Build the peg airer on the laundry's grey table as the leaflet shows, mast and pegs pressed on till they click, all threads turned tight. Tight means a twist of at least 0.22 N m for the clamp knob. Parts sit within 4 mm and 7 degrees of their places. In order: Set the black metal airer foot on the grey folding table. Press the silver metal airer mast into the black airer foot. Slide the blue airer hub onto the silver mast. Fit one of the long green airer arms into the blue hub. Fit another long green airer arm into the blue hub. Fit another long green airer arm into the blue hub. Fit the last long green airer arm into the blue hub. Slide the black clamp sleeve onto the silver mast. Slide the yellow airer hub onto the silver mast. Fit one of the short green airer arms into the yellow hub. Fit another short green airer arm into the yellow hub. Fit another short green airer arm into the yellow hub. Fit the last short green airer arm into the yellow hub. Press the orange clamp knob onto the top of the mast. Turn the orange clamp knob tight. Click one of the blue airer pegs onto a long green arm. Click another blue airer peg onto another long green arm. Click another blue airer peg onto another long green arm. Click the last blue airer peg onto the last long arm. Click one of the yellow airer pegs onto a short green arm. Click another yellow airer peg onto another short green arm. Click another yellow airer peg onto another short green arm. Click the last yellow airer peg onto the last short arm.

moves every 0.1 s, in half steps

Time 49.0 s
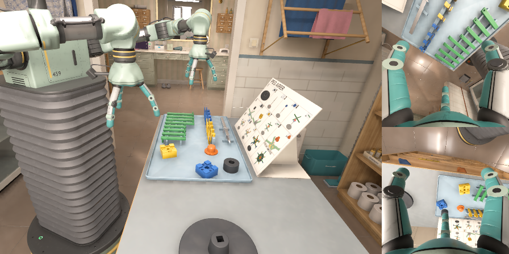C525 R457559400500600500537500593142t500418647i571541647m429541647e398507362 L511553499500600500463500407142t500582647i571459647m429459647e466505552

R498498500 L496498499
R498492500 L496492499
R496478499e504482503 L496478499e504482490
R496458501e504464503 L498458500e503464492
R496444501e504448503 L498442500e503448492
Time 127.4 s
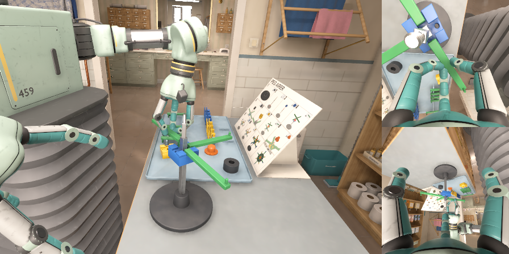C525 R461549303530582549447471580142t500418647i571541646m429541646e387514234 L491563380485598490421482442009t500518645i506492641m495492641e500507457

L498504502
L498500502
hold
hold
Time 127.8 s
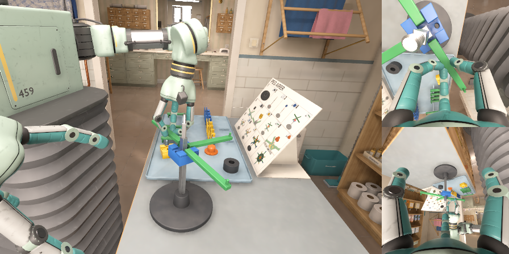C525 R461549303530582549447471580142t500418647i571541646m429541646e387514234 L491563380485598490421482442009t500518645i506492641m495492641e500508457

hold
hold
L497504504
L497510504
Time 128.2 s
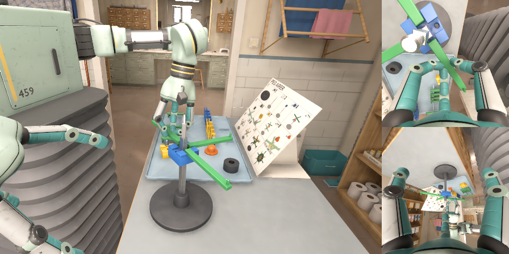C525 R461549303530581549447471580142t500418647i571541646m429541646e387514234 L491564380485598490421482442009t500518645i506493641m495492641e500508457

L497512504
L500510502i482514485
Lt500483491i488510491m511510492
Lt500495498i502502501m497502501
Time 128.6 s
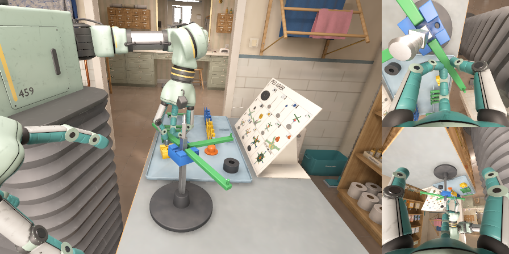C525 R461549303530582549447471580142t500418647i571541646m429541646e387514234 L491566380485598490421481442009t500518645i506492642m494492641e501509457

Lt500504501i513496505m487496505
L497498504t500505501i515495505m485495505
Lt500505501i516496505m484495505
Lm491498503
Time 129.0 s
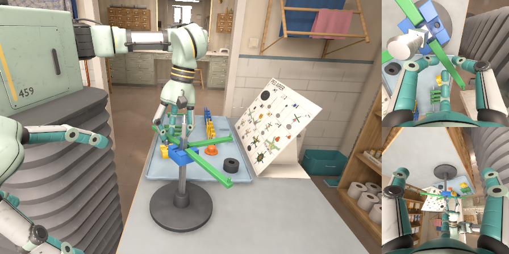C525 R461549303530581549447471580142t500418647i571541646m429541646e387514234 L491566380485598490421482442029t500523646i519488646m481488646e501509457

Lt500501501i502500501m498500501
Lt500504500i502498499m498499500
L495498505i501499499
L492498509
Lt500501500
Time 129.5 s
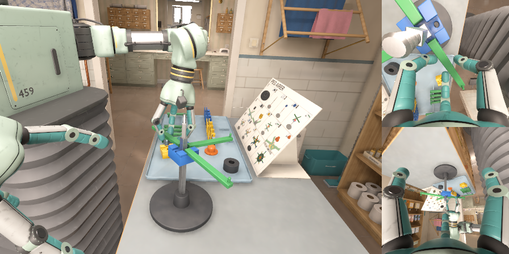C525 R461549303530581549447471580142t500418647i571541646m429541646e387514234 L490566381485598490421482442038t500528647i523487647m477487647e500509457

hold
L497498504
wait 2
L501478506
L504458511500498500500t500497500i498501500m502501500
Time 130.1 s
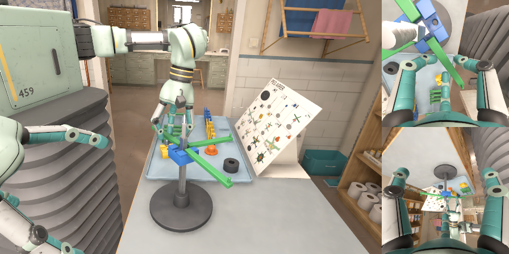C525 R461549303530582549447471580142t500418647i571541646m429541646e387514234 L490565382485598490421482442039t500528647i524486647m476486647e500509458

L505442529498494500500t500495498i493504497m507504497
L501442553500490500500t500497500i498501500m502501500
L498454593500484500500t500494498i493504497m508505497
L496466625502478498500t500502501i502499501m499499501
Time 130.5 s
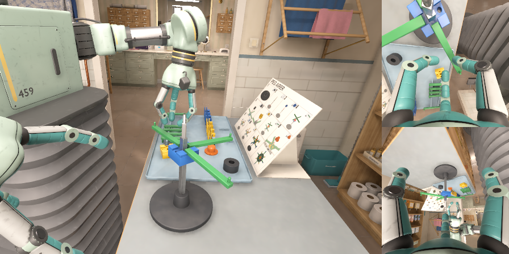C525 R461549303530581550447471580142t500418647i571541646m429541646e387514234 L491557387485598489423482439030t500524646i520489645m480489646e497503466

L494484649502474498500t500501501m498499501
L493496657502472498500i503498502
L492506661502470500500
L491510659502470500500
